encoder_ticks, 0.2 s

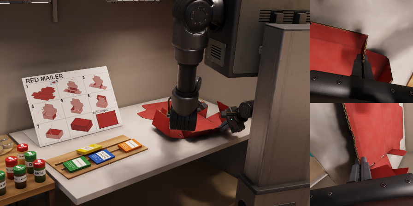R joints -12 7 -35 101 18 -41 94, 419 -89 42, 68 21 -70, 69 14 71, 3. L joints 5 -2 -23 97 -18 -98 53, 424 95 66, 9 2 -100, -20 98 0, 2. Torso joints 925. Base. Camera -1029 741 741, 89 -30 -34, -31 -95 5
1910,2127,1654,3193,2258,1583,3114,3,2110,2025,1785,3148,1838,929,2649,2,925,0,0,2048

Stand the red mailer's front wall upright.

1912,2126,1655,3194,2258,1575,3115,0,2111,2027,1780,3141,1839,929,2654,26,925,0,0,2048
